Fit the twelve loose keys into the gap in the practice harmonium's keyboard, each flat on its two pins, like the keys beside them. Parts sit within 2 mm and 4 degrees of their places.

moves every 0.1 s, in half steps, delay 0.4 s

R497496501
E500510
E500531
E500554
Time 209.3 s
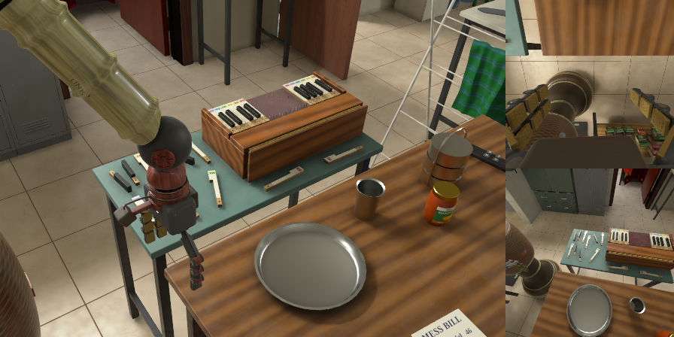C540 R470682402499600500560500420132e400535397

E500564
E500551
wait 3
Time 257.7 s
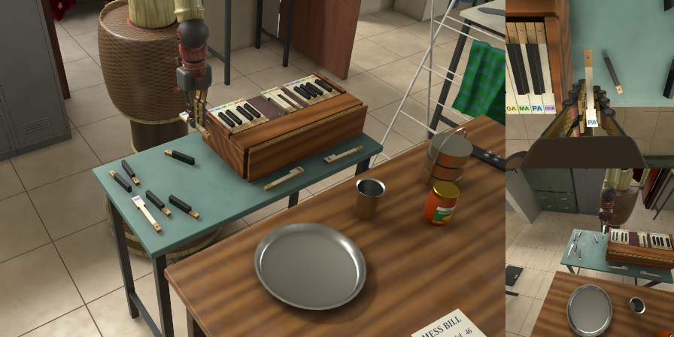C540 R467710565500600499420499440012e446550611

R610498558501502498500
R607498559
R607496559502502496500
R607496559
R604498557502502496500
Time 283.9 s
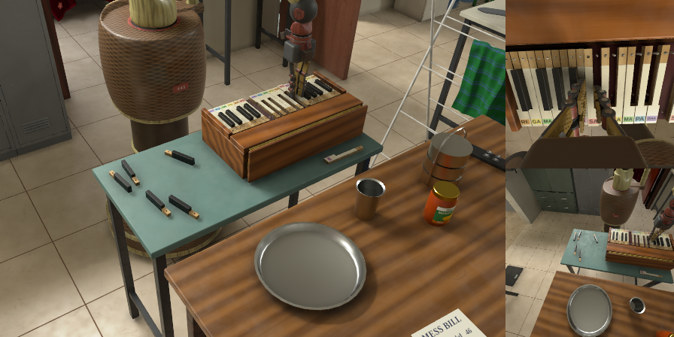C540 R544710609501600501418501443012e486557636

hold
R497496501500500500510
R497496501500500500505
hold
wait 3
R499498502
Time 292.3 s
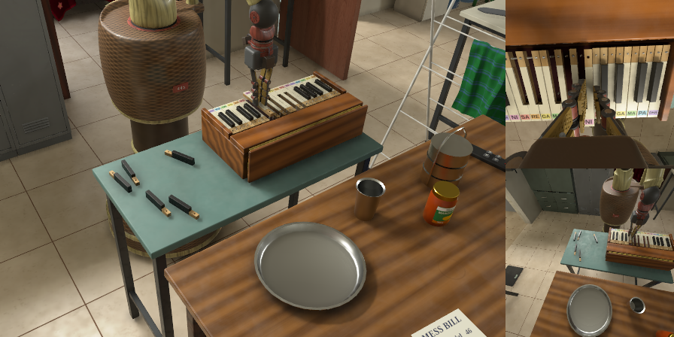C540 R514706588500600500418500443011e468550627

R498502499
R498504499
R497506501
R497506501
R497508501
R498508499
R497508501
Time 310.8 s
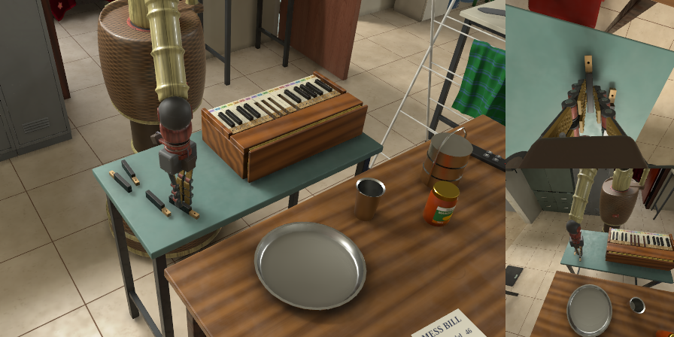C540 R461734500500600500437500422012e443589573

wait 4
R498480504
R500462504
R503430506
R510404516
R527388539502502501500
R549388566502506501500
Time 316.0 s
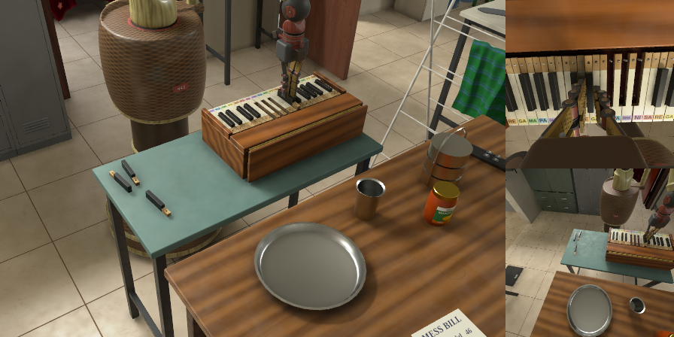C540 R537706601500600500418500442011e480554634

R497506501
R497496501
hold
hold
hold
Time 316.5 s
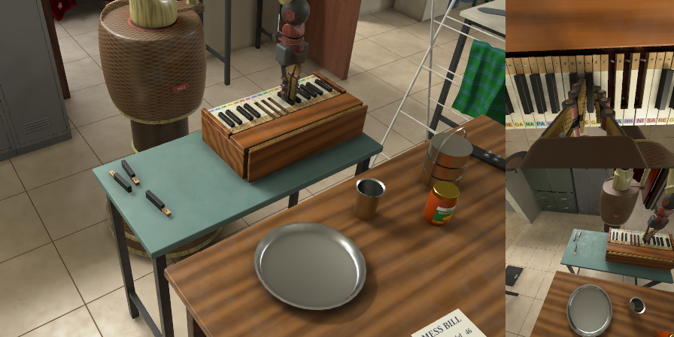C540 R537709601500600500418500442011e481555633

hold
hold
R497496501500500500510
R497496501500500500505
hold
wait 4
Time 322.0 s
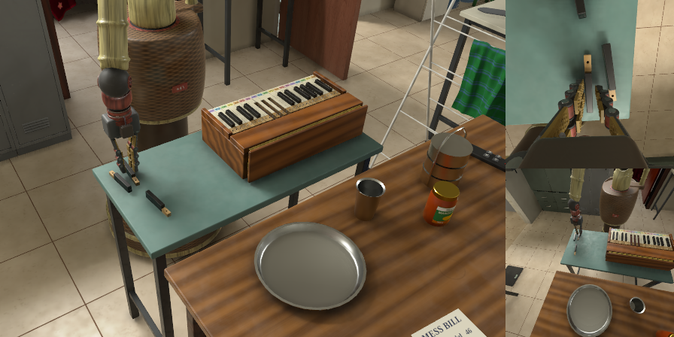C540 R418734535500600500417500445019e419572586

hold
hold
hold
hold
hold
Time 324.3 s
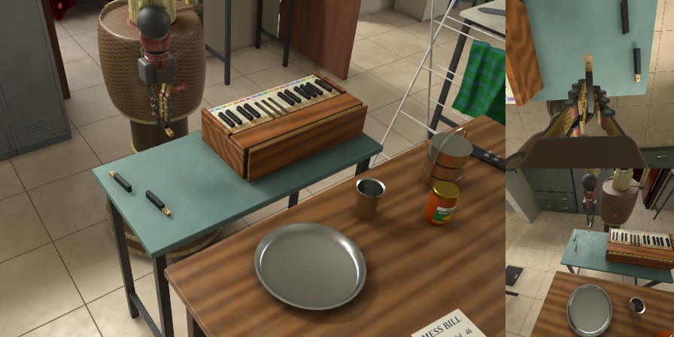C540 R449698552499600499417499444011e434545614

R610498562502498496500
R610498562
R610498562
R608500561
R608500561
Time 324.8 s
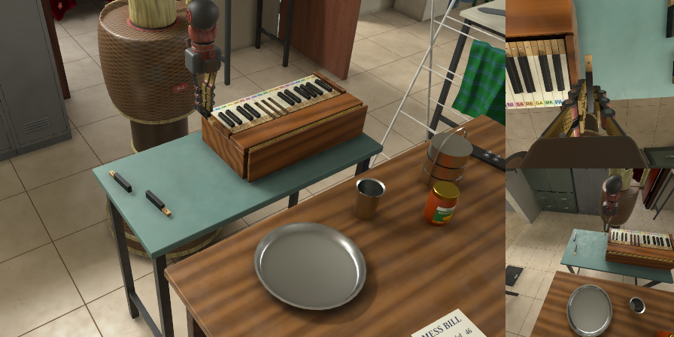C540 R475698566499600499417499444011e445544620

R608498561501498498500
R609496559
R604498559
R590502552502500496500
R571508542
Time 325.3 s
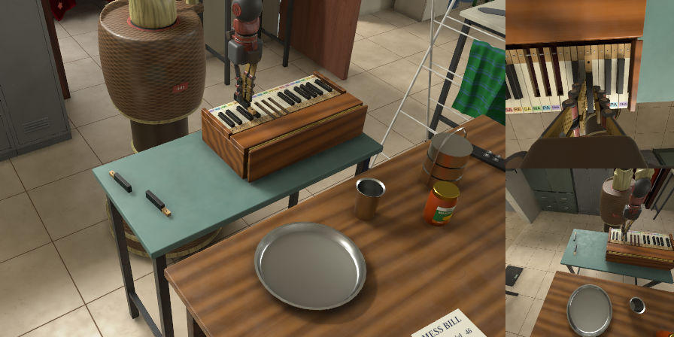C540 R504698582499600499418499443011e459545627

R540518523
R514524507
R501518503
hold
hold
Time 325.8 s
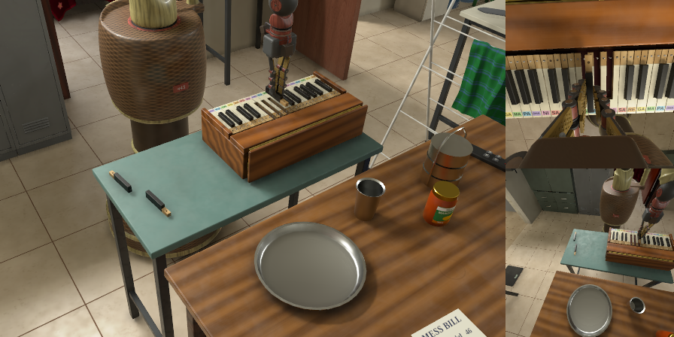C540 R528700595499600499418499443011e472548633

R497496501
hold
hold
R496498498
R495498497
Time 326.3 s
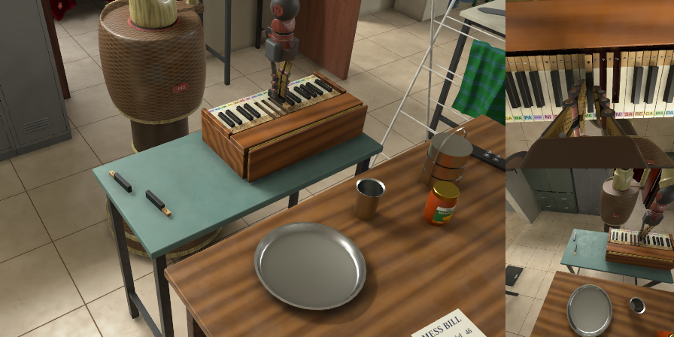C540 R529703596500600500418500443011e474550632

hold
hold
hold
hold
R499498502
R499502502
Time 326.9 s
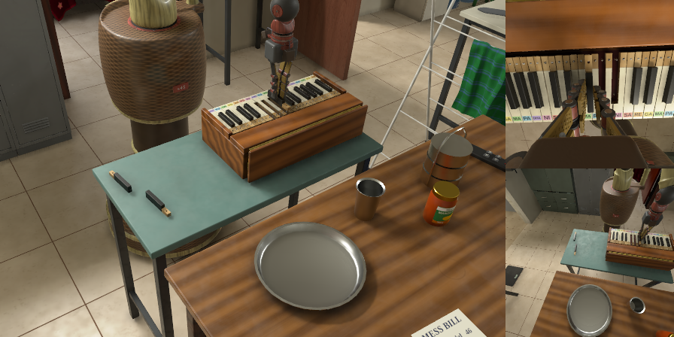C540 R529703595500600500418500443011e474551631

R497506501
R498508499
R498508499
R497506501
R497506501
R497506501
R497508501
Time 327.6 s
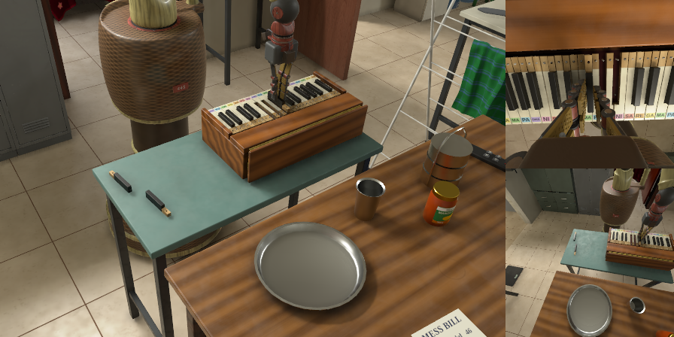C540 R529705595500600500418500443011e475552631

R497508501
R497508501
R497504501
R497496501
hold
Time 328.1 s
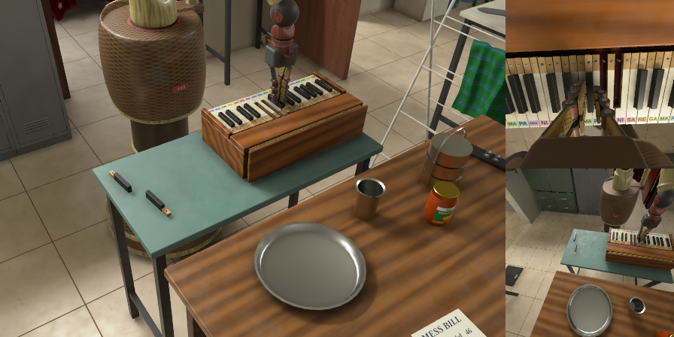C540 R529708595500600500418500443011e477553630

hold
hold
hold
hold
R497496501500500500510
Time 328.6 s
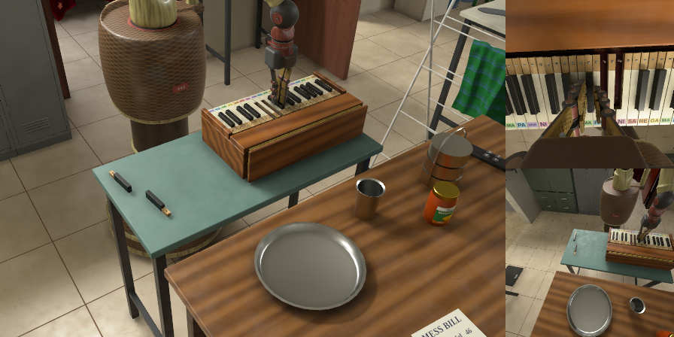C540 R529709595500600500418500443011e477554630

R497496501500500500505
hold
hold
hold
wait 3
R495480497500500500503
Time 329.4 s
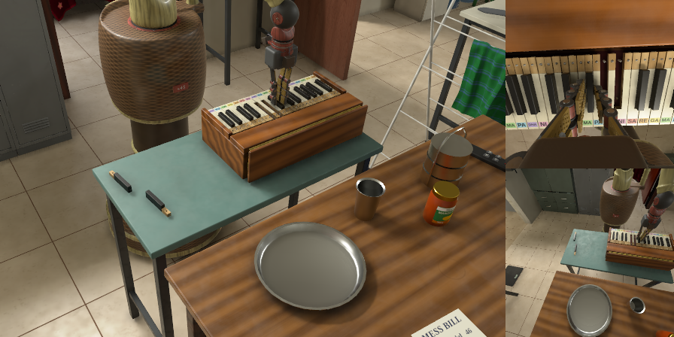C540 R529709595500600500418500443016e477554630

R490464493
R470464471500498500500
R444476448
R423488423500498500500
R411494411500496500500
R407498406500496500500
R407498406499496502500
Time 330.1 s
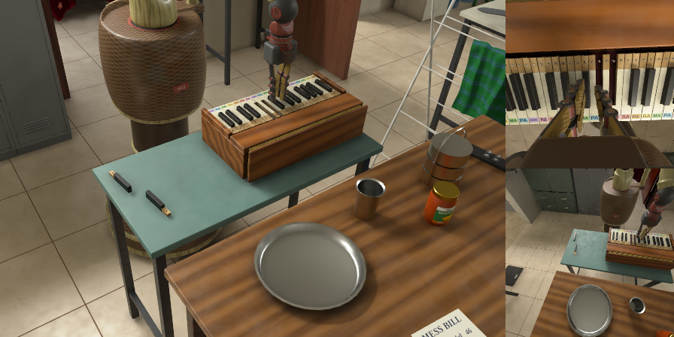C540 R526704592500600500418500442019e473551630

R408498409499496502500
R409498407497496501500
R407496406497496501500
R405496405
R407498406499496502500
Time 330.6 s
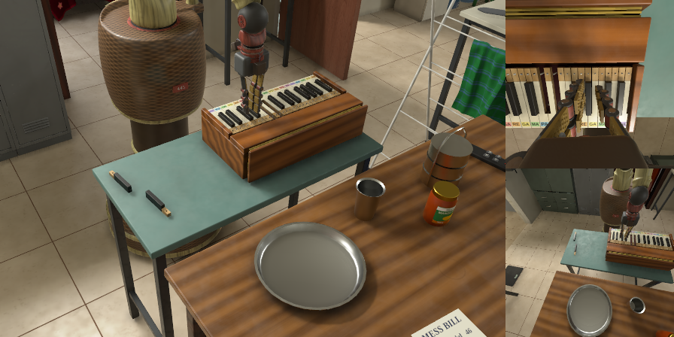C540 R504702569501600501420501440019e462550619

R408498404
R408500404496496503500
R407506406496496503500
R409534407497496501500
R409568407499496502500
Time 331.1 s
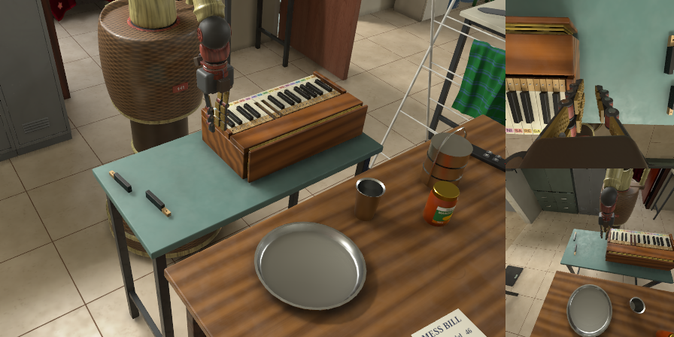C540 R480702544501600501422502437019e450553606

R411596408499496502500
R418602412
R440582439496498503500
R466550466
R487518486
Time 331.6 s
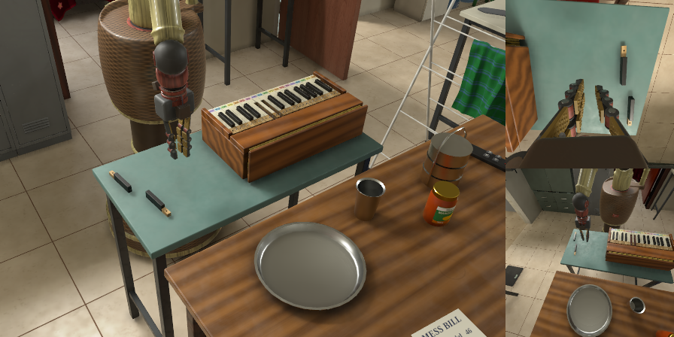C540 R453713516501600501425502434019e437570584

hold
hold
hold
hold
hold
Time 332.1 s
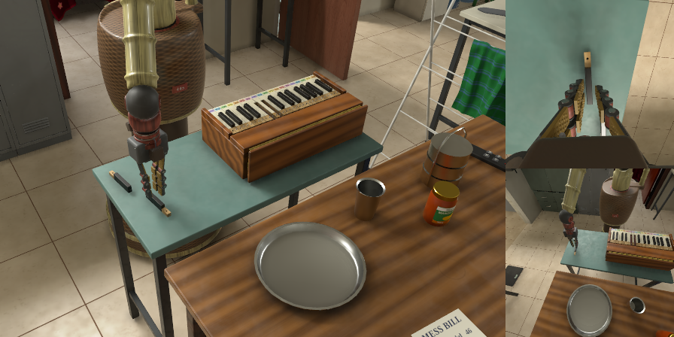C540 R442728504500600501425501433019e432582576

R503496504
R503496506
hold
hold
hold
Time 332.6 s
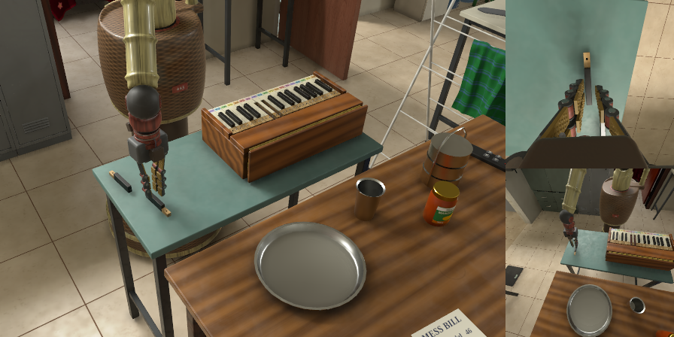C540 R442729504500600500425500433019e432582575

R503506499500498500500
R505518498
R504522500
R502518501
R501508503
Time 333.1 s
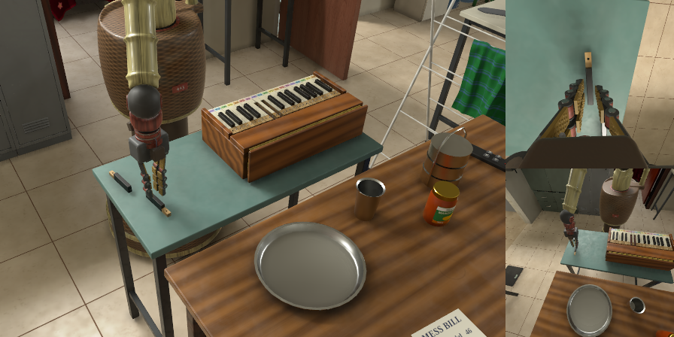C540 R442729504500600500425500433019e433582576

R501500503
hold
R501496503498500499480
hold
R499496502500500500500
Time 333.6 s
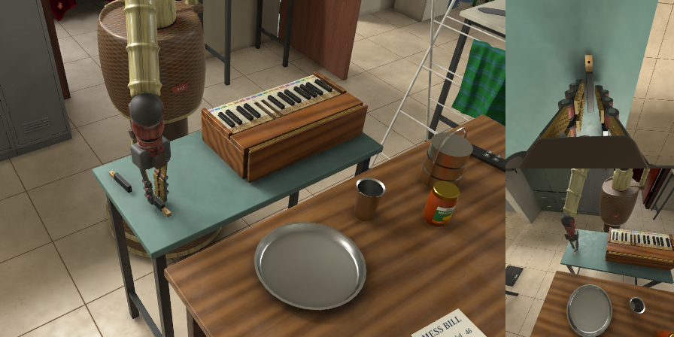C540 R443734504500600501426500433019e433586574

hold
hold
hold
hold
hold
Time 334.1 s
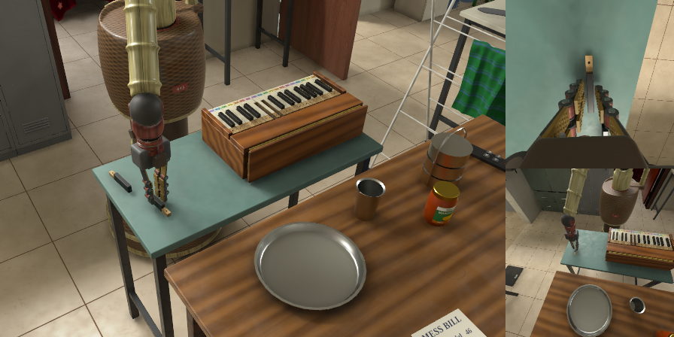C540 R443734503500600500426500433017e433586574

hold
hold
R501480503
R500460504
R505426507
R513400518
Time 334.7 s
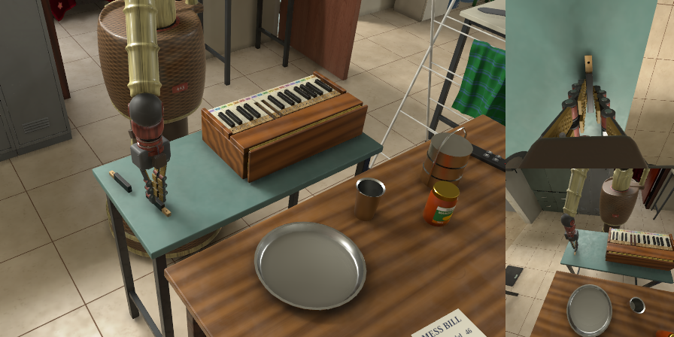C540 R443734503500600500426500433011e433586574

R535382541500502500500
R561386568
R579402587502504501500
R586426595
R588460598503504499500
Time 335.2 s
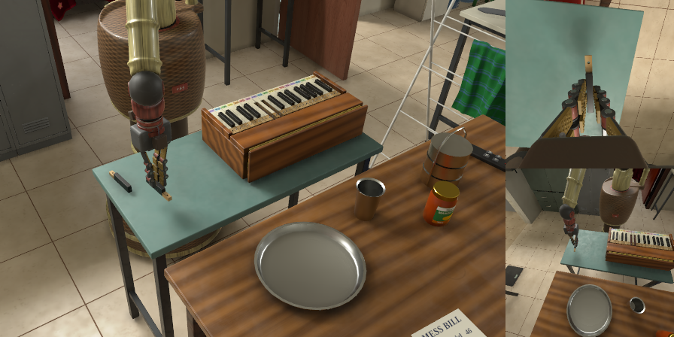C540 R445717506500600499426500433011e433575579

R589486597503504499500
R587498596503504499500
R587498598503504499500
R588498598
R588498598501504498500
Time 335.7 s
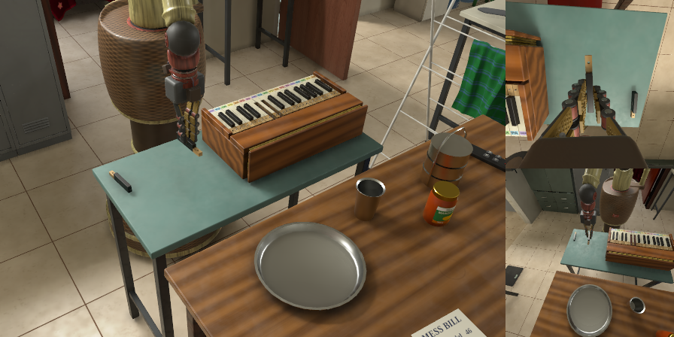C540 R466698529499600499424499436011e442555599

R588500598
R587498598502504496500
R587498598
R587498596501504498500
R587500598503504499500
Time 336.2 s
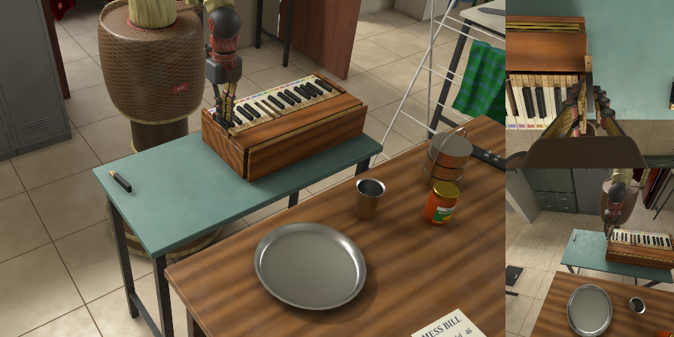C540 R489698554499600499421499438011e453549612

R583500596504504497500
R573502584
R558506566501502498500
R534516538501502498500
R512526515
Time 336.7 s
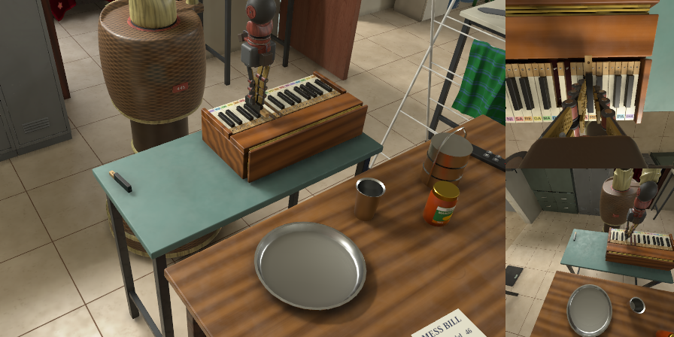C540 R513698580499600499419499441011e464547625

R501520503
hold
hold
hold
hold
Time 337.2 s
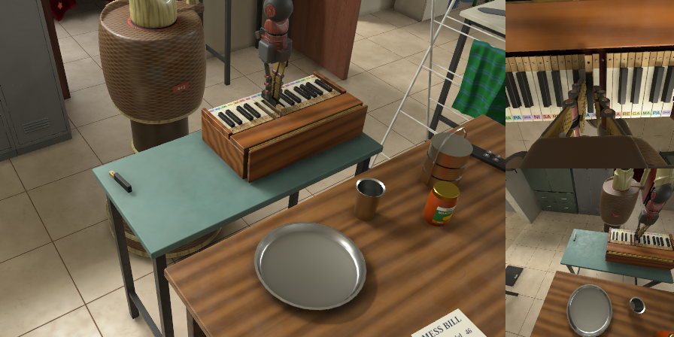C540 R524703591500600500418500442011e471550630

hold
hold
R494496499
hold
hold
hold
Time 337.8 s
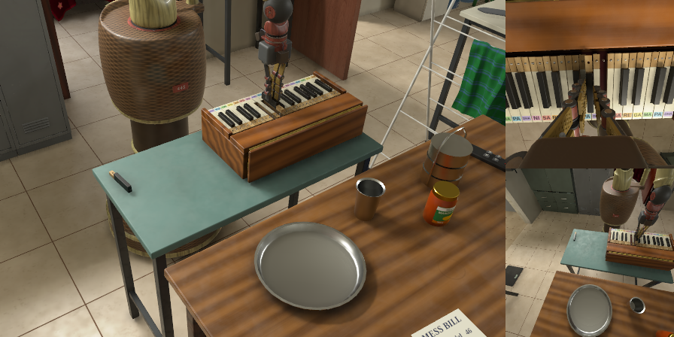C540 R524703591500600500418500442011e472550630

hold
R498500499
R498502499
R497504501
R497506501
R497506501
